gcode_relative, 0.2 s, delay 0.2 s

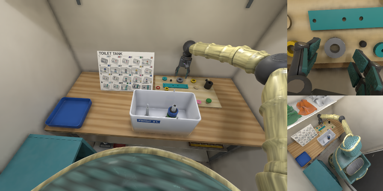R 953 -82 83, -1 -1 -100, 15 99 -1, 69. Base. Camera 126 20 704, 63 17 -75, 26 -97 0

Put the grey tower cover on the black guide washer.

G4 P0
